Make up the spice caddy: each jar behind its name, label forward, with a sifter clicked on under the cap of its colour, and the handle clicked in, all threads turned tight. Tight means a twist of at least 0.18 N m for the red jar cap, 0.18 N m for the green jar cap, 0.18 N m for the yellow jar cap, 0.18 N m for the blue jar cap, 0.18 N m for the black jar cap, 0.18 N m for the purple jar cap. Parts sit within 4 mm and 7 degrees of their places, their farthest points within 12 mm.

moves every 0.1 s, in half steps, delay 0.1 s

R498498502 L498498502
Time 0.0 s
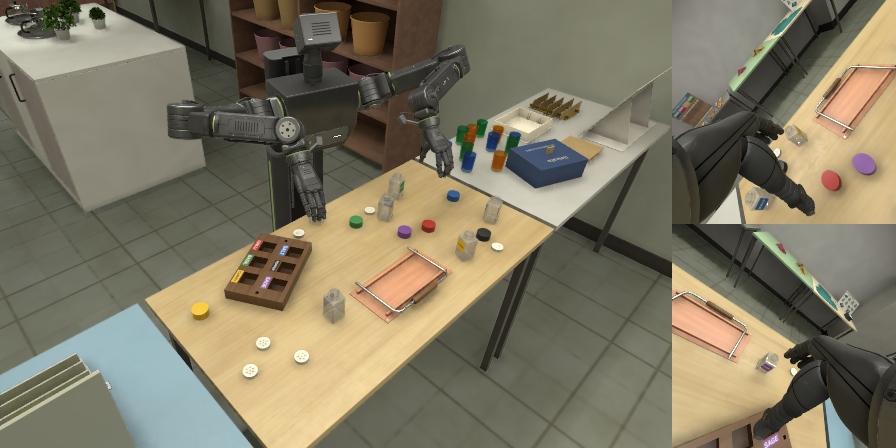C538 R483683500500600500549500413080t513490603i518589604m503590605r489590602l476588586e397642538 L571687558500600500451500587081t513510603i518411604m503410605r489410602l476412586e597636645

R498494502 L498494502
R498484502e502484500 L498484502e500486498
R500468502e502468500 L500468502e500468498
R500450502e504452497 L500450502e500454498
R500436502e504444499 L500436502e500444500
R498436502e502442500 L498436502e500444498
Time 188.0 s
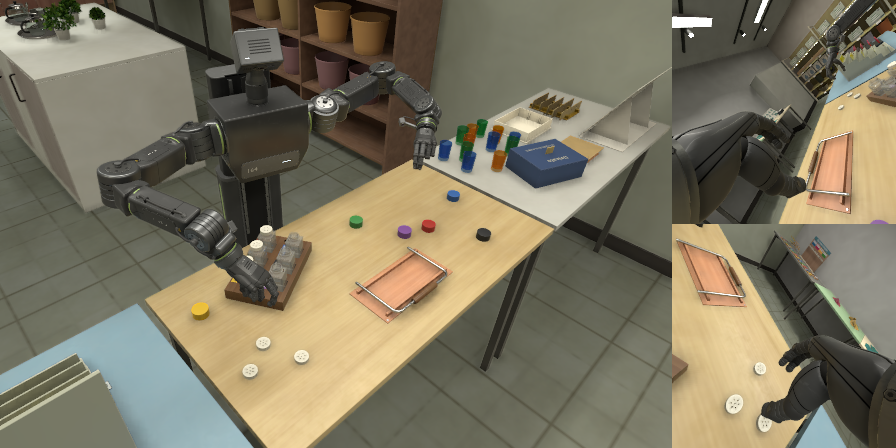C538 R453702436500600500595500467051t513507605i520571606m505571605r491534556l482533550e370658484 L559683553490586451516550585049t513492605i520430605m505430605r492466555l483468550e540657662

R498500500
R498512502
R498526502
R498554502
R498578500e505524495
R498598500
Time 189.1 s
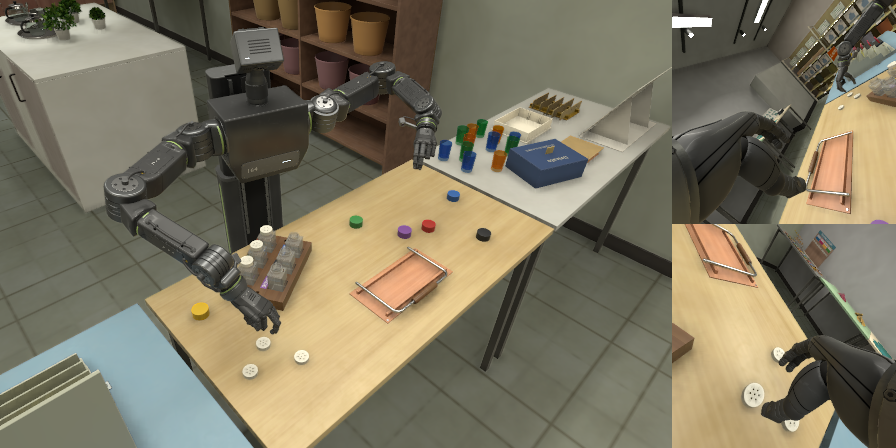C538 R453731436500600500595500467051t513507605i520571606m505571605r491534556l482533550e371668483 L559683553490586451516550585049t513492605i520430605m505430605r492466555l483468550e540657662

hold
hold
R498504502502500500500
hold
hold
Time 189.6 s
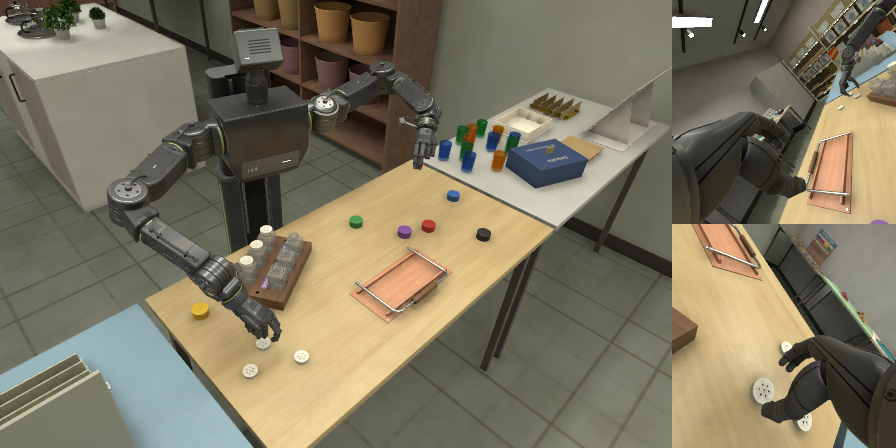C538 R453734436500600501595500467051t513507605i520571606m505571605r491534556l482533550e372670483 L559683553490586451516550585049t513492605i520430605m505430605r492466555l483468550e540657662

R498498500
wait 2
R498504500
R498512502
R500526502
R500542502m500499500e510514498
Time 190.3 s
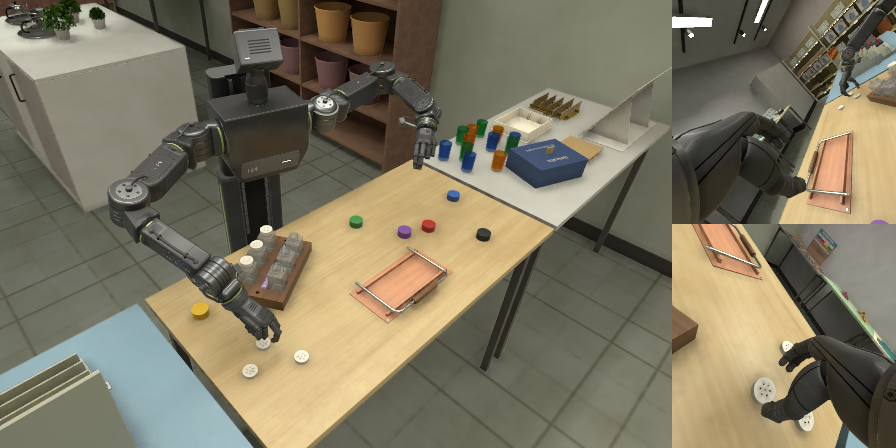C538 R453735436500600501595500468051t513507605i520571606m505571605r491534556l482533550e372671483 L559683553490586451516550585049t513492605i520430605m505430605r492466555l483468550e540657662

R500548500t500505500i500495500m500494500e514514498
R498542500t500511500i500489500m500488500e512516498
R498528500t500511500i500489500m500489500
Rt500509500i500495500m500495500
Rt500500499i500496500m500497500
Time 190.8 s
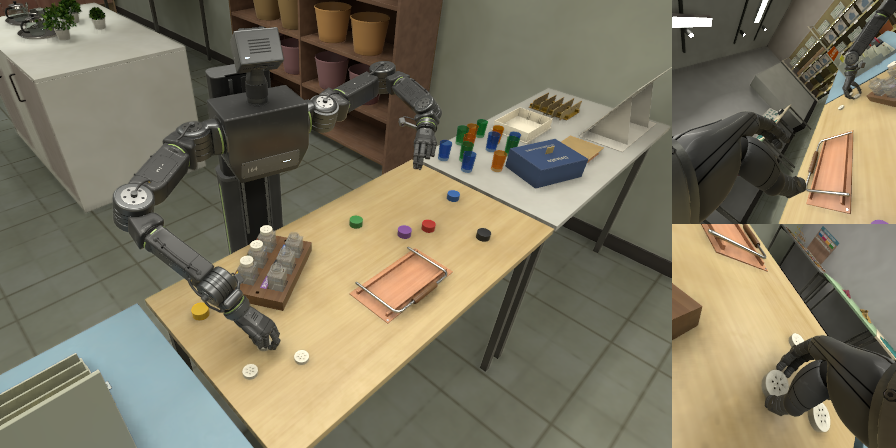C538 R453743436500600501595500467032t513517605i520561606m505561606r491534556l482533550e374674482 L559683553490586451516550585049t513492605i520430605m505430605r492466555l483468550e540657662

Rt501515496i499491498m500492497r500500499l500500499
Rt503531489i498483495m500484494r500500497l501500498
Rt504539483i498480493m499482492
Rt504537485i498482494m499484493l501500498
Rt505535486i497481494m499484494r500500498l501500498
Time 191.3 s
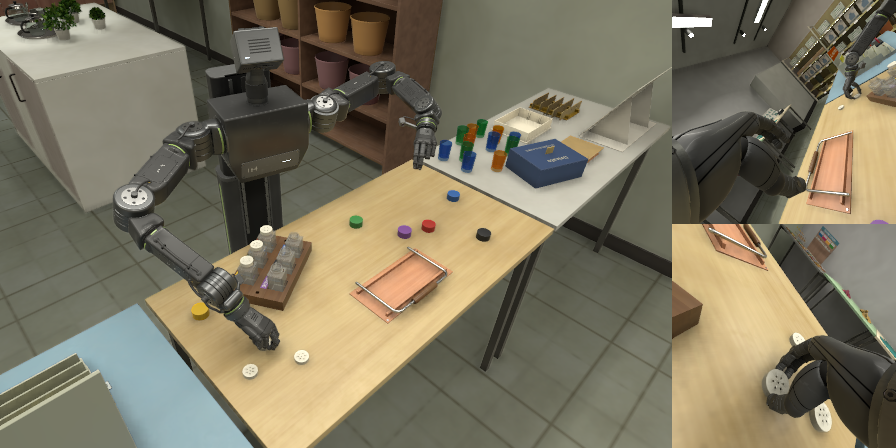C538 R453743436500600501595500467027t512519604i521559605m505558604r491534553l482533548e374674482 L559683553490586451516550585049t513492605i520430605m505430605r492466555l483468550e540657662

Rt505531489i497483495m500486495r500500498
Rt504524493i498487497m500489497r500500498l500500498
Rt503518496i499490498m501492498r500500498l500500498
Rt502513497i499492498m501495498r500500498
R498498502t501508499i499495499m500497499r500500498l500501498
R499488504t500506499i499496499m500498499r500501498
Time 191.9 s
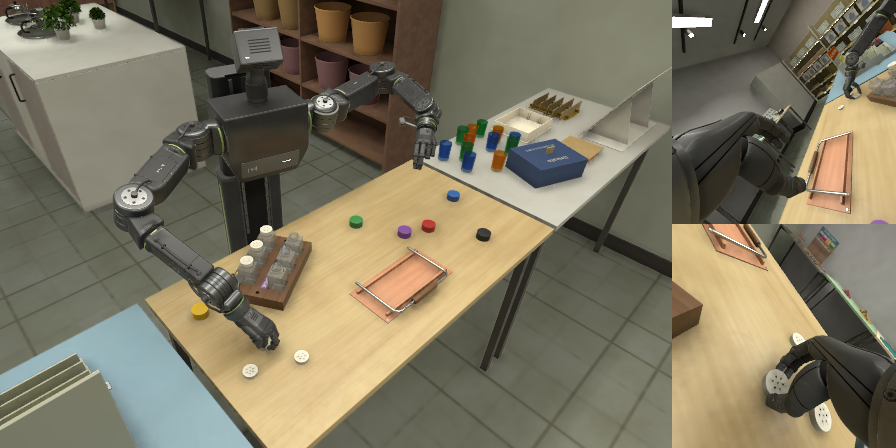C538 R453743436500600501595500467029t513517604i520559605m505558605r492534550l482533545e374674482 L559683554490586451516550585049t513492605i520430605m505430605r492466555l483468550e540657662

R500472510t500510498i499495499m500497499
R503450532t501516496i499493498m500494498l500501500
R506432558t502523494i499489497m500490497r500501499l500501500
R507420588t503526492i499487496m499488496
R511414610t503527491i499485496r500501499l500501499e454444518
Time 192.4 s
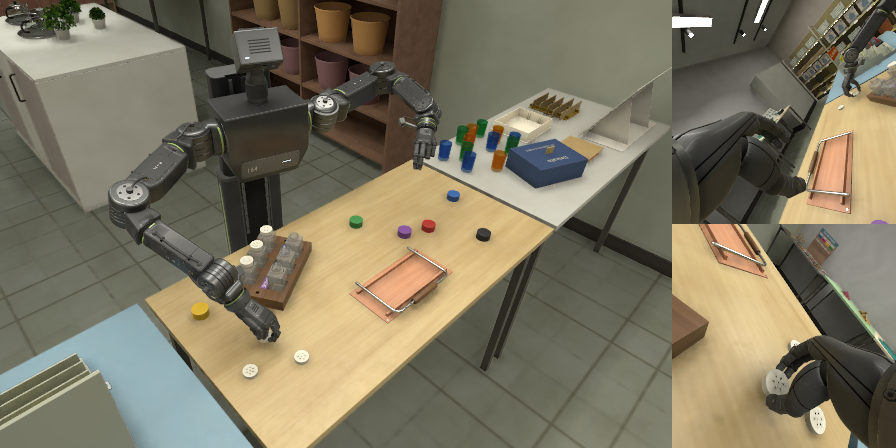C538 R454735442500600500595500467028t513518604i520560605m505558605r492535548l482535544e369669484 L559683553490586451516550585049t513492605i520430605m505430605r492466555l483468550e540657662

R513410624
R512410630t502525492i498486496m500489496
R512412630t502523494i498487497m501490497
R512416626t502520494i498489497m501491497
R511428610t502517496i498490498m500493498
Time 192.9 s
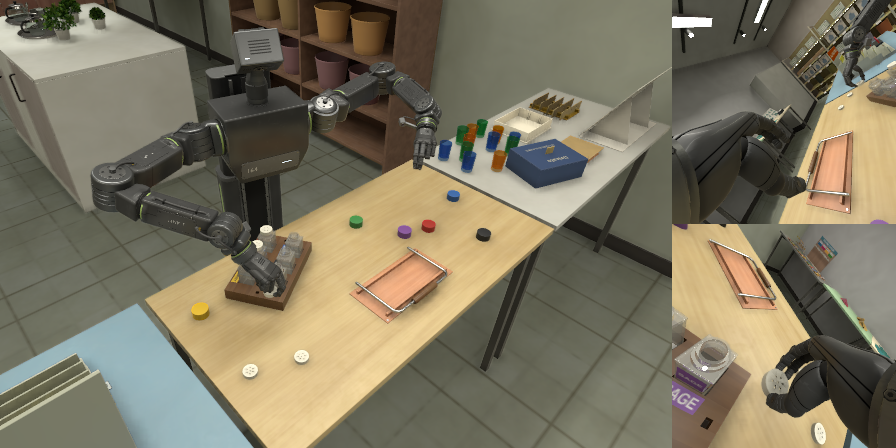C538 R457718466500600500595500467028t513518604i521559605m505558605r492536547l482535543e362659487 L559683553490586451516550585049t513492605i520430605m505430605r492466555l483468550e540657662

R509446590t501513497i498492498m500494498
R507472562t501511498i499493499m500495499
R503494538t501511498 L498498500
R499504520t501514497m500494498
Rt502515497i499492498
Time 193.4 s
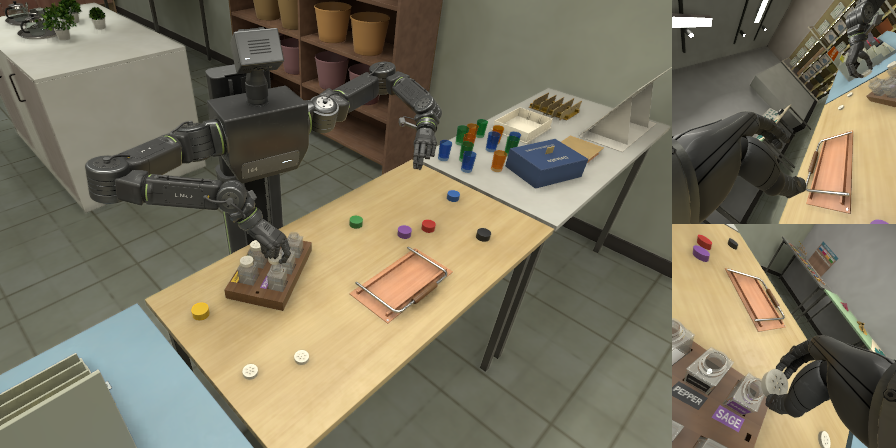C538 R458710480500600500595500467029t513517604i520560606m506558606r492536547l482535543e362657488 L559683553490586451516550585049t513492605i520430605m505430605r492466555l483468550e540657662

hold
R498500502
Rt502516496
Rt502517496i499491498m499493497
Rt502518496
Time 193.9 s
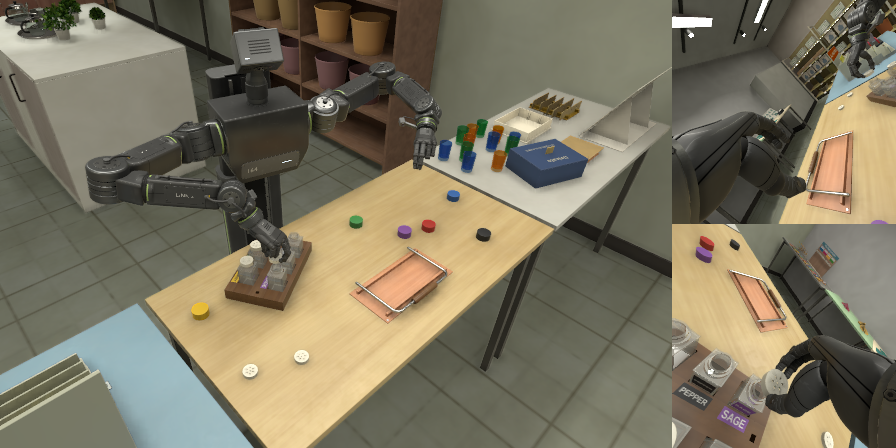C538 R458710481500600501595500467029t513517604i520559605m506558605r492536547l482535543e362657488 L559683553490586451516550585049t513492605i520430605m505430605r492466555l483468550e540657662

Rt502519495i498490497m499492497
R498502500t502520495
R498508502i498489498
R498518502t502522494i499488497m500491497
R498526502t502524493i499487497e506502497
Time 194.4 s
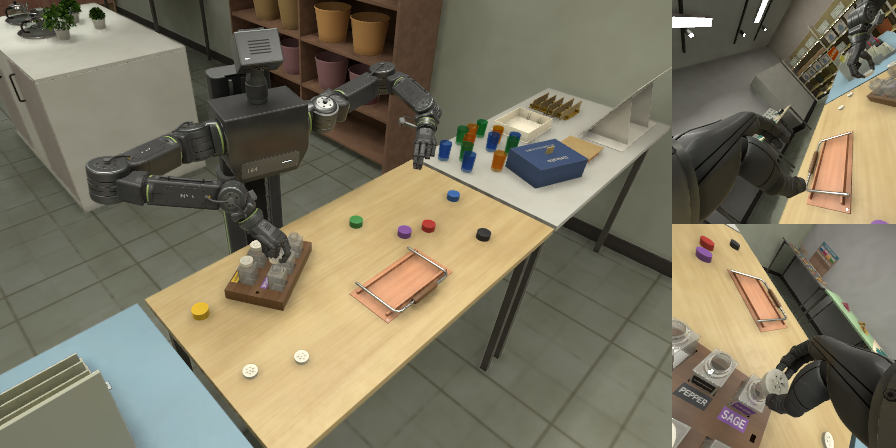C538 R459711481500600501595500467028t513518604i520560605m505558605r492536547l482535543e362658487 L559683553490586451516550585049t513492605i520430605m505430605r492466555l483468550e540657662

R498530502t502523494
R498532500t501521494i498488497
R498530500t501520495i498489497m500492497
R498526500t501518496i498490498m500493498
R498518500t501516496i499491498m501494498
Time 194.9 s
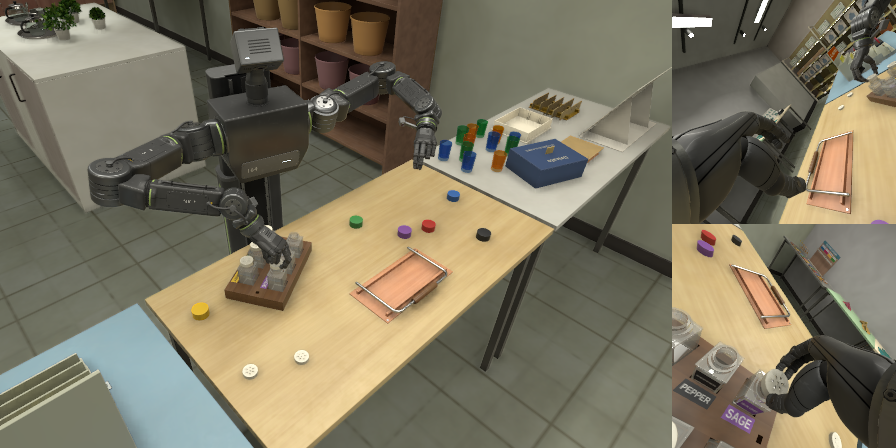C538 R459717481500600501595500468028t513518604i520559605m505558605r492536547l482535543e363659487 L559683553490586451516550585049t513492605i520430605m505430605r492466555l483468550e540657662

Rt501515496
Rt501514497m500494498
Ri499492498
Rt502517496i499491498
Rt502519496i499490498m500493498
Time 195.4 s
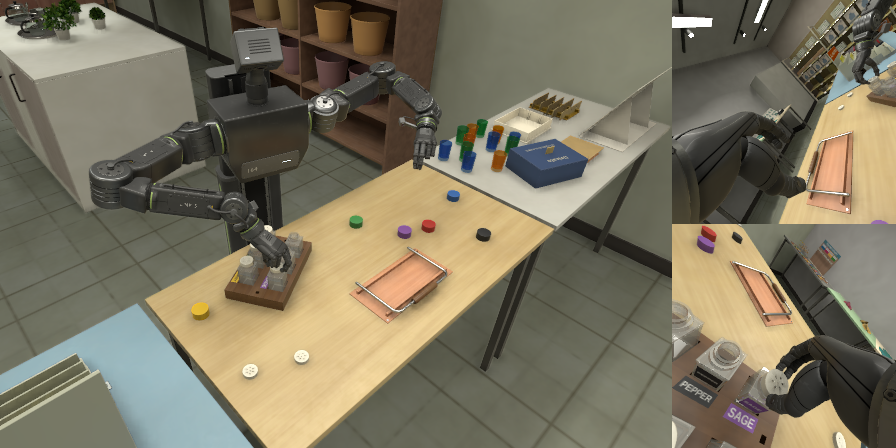C538 R459719481500600501595500467029t513517604i520559605m505558605r492536547l482535543e363660487 L559683553490586451516550585049t513492605i520430605m505430605r492466555l483468550e540657662

Rt501513497i499493498m500495498
Rt500504500i499498500m500498500
Rt500499500i500501500m500501500
Rt500498500i500501500m500501500
Rt500498500i500502500m500502500
Rt500498500i500502500m500503500
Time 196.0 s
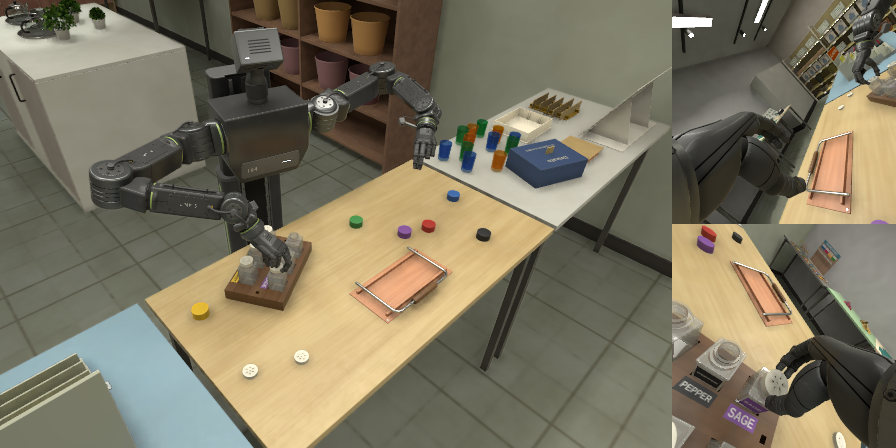C538 R459719481500600501595500467033t513515605i520561606m505560605r492536547l482535543e363660487 L559683553490586451516550585049t513492605i520430605m505430605r492466555l483468550e540657662

Rt500495500i500506500m500507500r500500501l500500501
Ri500507500m500507500l500498502
Rt500497500i500505500r500499505l501498505
Rm500503500r500499503l500499503
hold
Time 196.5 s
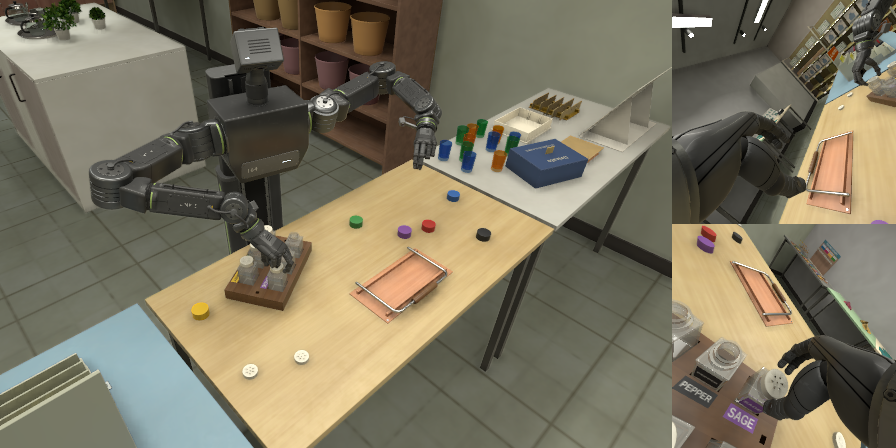C538 R459719481500600501595500467045t512510605i520568606m505567605r492535551l482533546e363660487 L559683553490586451516550585049t513492605i520430605m505430605r492466555l483468550e540657662

Rr500500502l500500501
hold
Rl500500501
R498498502r500500502l500500501
R498494502l500500501
R499488504
R503480504497500496500r500499501l501499502
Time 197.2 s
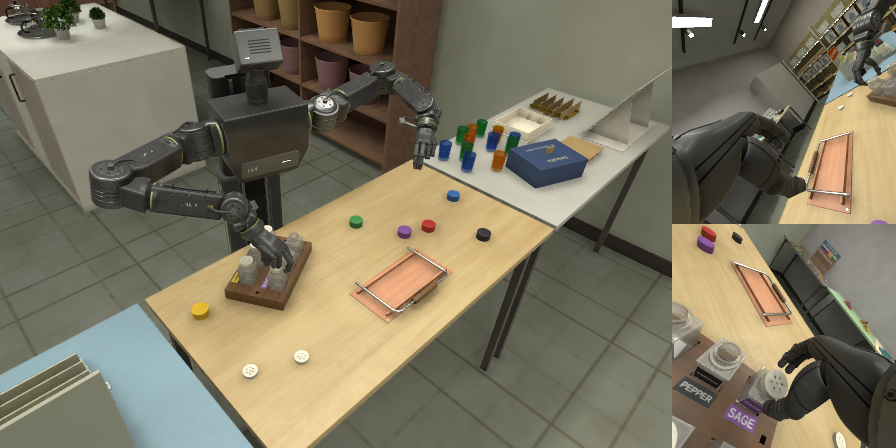C538 R459718481500600501595500467046t512510605i520568606m505568605r492535554l481533549e363660487 L559683553490586451516550585049t513492605i520430605m505430605r492466555l483468550e540657662

R509476503497500494500r500499501
R516478497496500489500
R521482494495500485500
R525492492493500481500
R527498491493500481500
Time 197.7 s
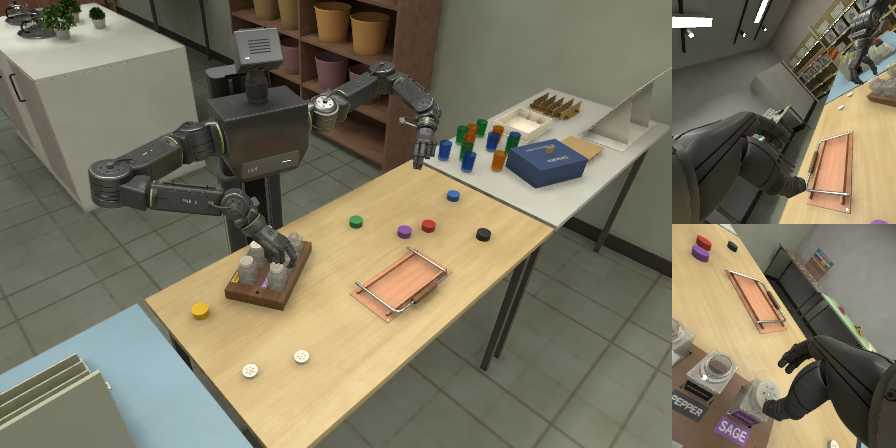C538 R462715480507600498594492467046t512510605i520568606m505568605r492534555l482532550e363660487 L559683553490586451516550585049t513492605i520430605m505430605r492466555l483468550e540657662

R521506494493500485500
R512510498496500489500
R504514499
R500518500
R498522500
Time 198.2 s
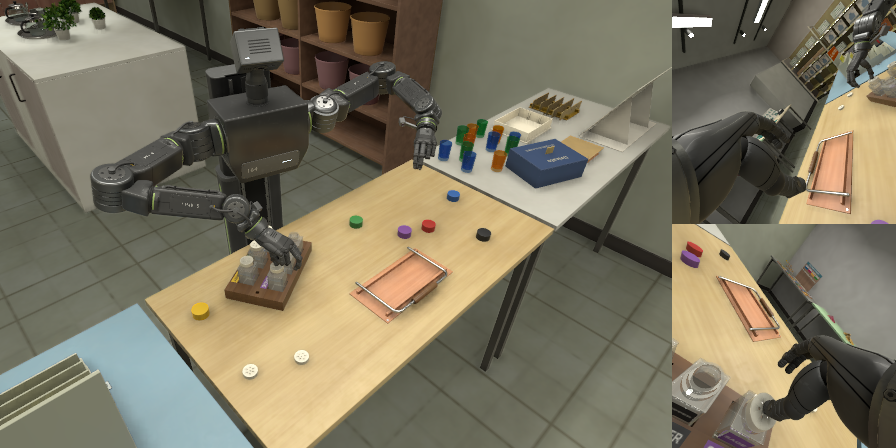C538 R466716479515599495593484468046t512510605i520568606m505568605r492534555l482532550e363662486 L559683554490586451516550585049t513492605i520430605m505430605r492466555l483468550e540657662

R498526500t500501500
hold
hold
R499516496t502500501
R499506496t503500501
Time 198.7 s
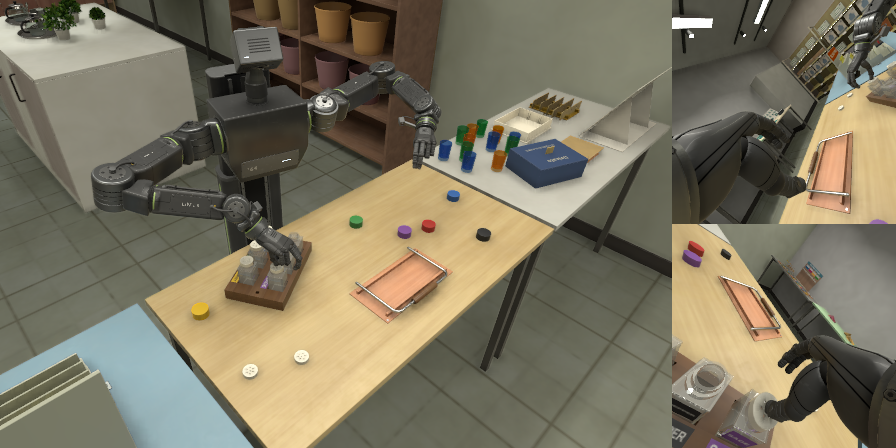C538 R465716480514599495594485468045t511511604i520568606m505568605r492534555l482532550e364662486 L559683554490586450516550585049t513492605i520430605m505430605r492466555l483468550e540657662

R499496496
R497488496500500498500t503500501
R486486502503500506500t503500501
R473486509504500513500t501500500
R466494514507500519500t499500500
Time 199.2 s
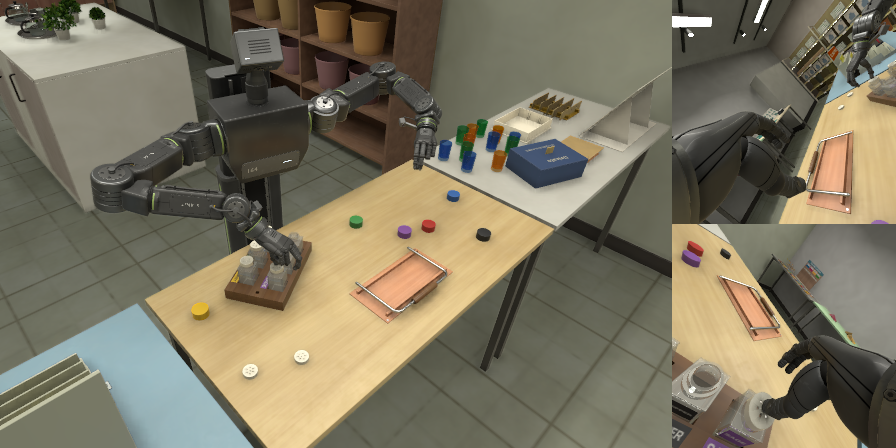C538 R464715480511599497594489468045t514510605i520568606m505568605r492534555l482532550e363661486 L559683553490587451516550585049t513492605i520430605m505430605r492466555l483468550e540657662

R468504514507500519500e496482503
R475516510507500515500e500490500
R483524505504500511500t499503500i500497500m500497500e508492499
R489526504501500508500t500505500i500495500m500495500e506502497
R492524503m500495500
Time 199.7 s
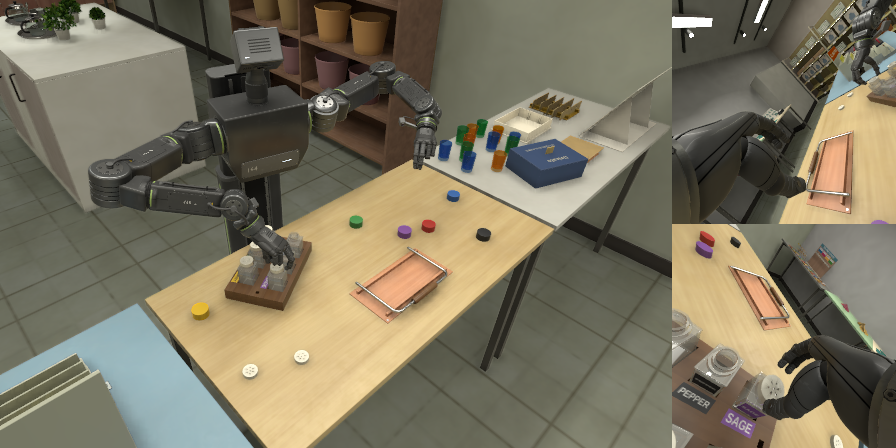C538 R459718481501600500595499467041t513513605i520566606m505566605r492534555l482532550e363659487 L559683553490586451516550585049t513492605i520430605m505430605r492466555l483468550e540657662

R496516503t500505500i500494500m500495500
Rt500505500m500495500
Rt500511498i499494499m500495499r500500499l500500499
Rt502523493i499489497m500490496r500500498l500500498
R498498500t502526492i498488497m500490496r500500497l501500498
